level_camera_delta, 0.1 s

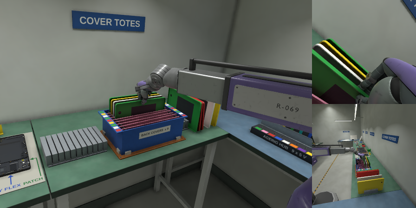R -30 369 913, -3 96 28, -46 -26 85, 1, tips 14 39 122, 24 55 121, 6 56 123, -8 29 65, -17 31 56. Base. Camera 539, 3 38 92, 100 -9 0

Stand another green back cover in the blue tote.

R501500499500500500510t500494500i500507502m500506500r500500503l500499504 B500500500
